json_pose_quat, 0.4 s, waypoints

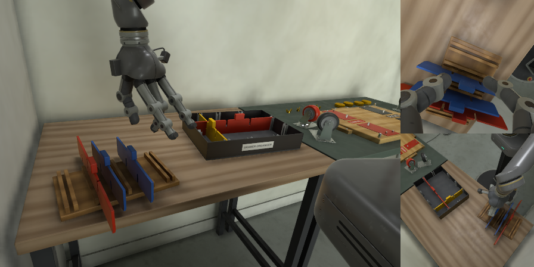R 474 423 150, 5 -8 -100, -71 -71 2, 50, tips 0 -38 176, 30 125 157, 0 36 178, -30 123 158. Camera -103 379 367, 91 -15 -40, -14 -99 7
{"arm": {"position": [0.474, 0.423, 0.150], "rotation": [0.029, 0.923, -0.382, 0.038], "gripper": 0.050, "thumb": [0.000, -0.038, 0.176], "index": [0.030, 0.125, 0.157], "middle": [0.000, 0.036, 0.178], "ring": [-0.030, 0.123, 0.158]}}

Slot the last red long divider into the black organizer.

{"arm": {"position": [0.389, 0.528, 0.138], "rotation": [0.014, 0.855, -0.518, -0.003], "gripper": 0.051, "index": [0.030, 0.124, 0.157], "ring": [-0.030, 0.125, 0.157]}}
